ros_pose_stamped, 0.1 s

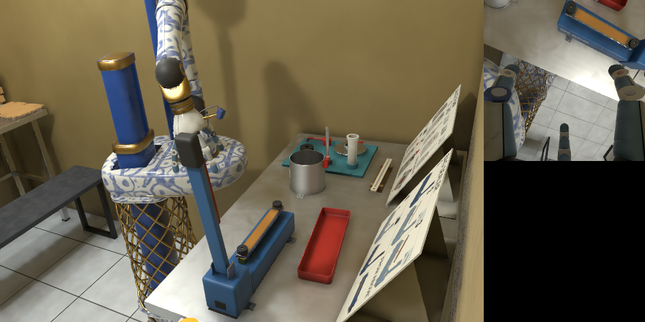R 173 -304 1033, 21 -3 -98, -41 -91 -7, 142, tips 0 -82 147, 71 41 147, -71 41 147. Base. Camera 476 -1286 1533, -17 88 -45, 98 15 -10
pose: {position: {x: 0.1729, y: -0.3038, z: 1.0326}, orientation: {x: -0.971, y: 0.213, z: -0.108, w: 0.010}}
gripper: {position: 0.1421}
thumb: {thumb_x: 0.0000, thumb_y: -0.0819, thumb_z: 0.1467}
index: {index_x: 0.0708, index_y: 0.0408, index_z: 0.1467}
middle: {middle_x: -0.0707, middle_y: 0.0408, middle_z: 0.1467}
base: {forward: 0.0000, left: 0.0000, turn_left: 0.000}

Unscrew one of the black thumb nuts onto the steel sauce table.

pose: {position: {x: 0.2219, y: -0.2983, z: 1.0364}, orientation: {x: -0.956, y: 0.274, z: -0.101, w: -0.018}}
thumb: {thumb_x: 0.0000, thumb_y: -0.0818, thumb_z: 0.1467}
index: {index_x: 0.0707, index_y: 0.0408, index_z: 0.1468}
middle: {middle_x: -0.0707, middle_y: 0.0408, middle_z: 0.1468}
base: {forward: 0.0002, left: 0.0000, turn_left: 0.000}
